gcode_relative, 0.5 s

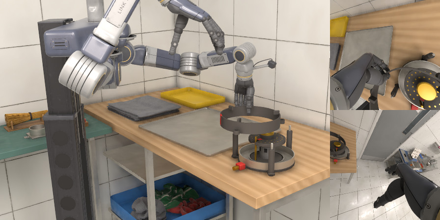R 368 -430 490, 0 0 -100, 100 0 0, 96, tips 15 -12 123, 21 106 124, 4 106 125, -13 107 122, -28 104 102. L 583 97 163, -6 -38 -92, -16 -91 39, 0, tips 18 -41 124, 23 -55 125, 3 -54 125, -12 -48 121, -28 -62 109. Base. Camera 342 -1493 647, -5 96 -28, 100 4 -4

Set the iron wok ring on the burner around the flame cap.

T2 G91 G1 X5.5 Y-12.4 Z0.2 A0.2 B-0.1 C19.3 S0.0
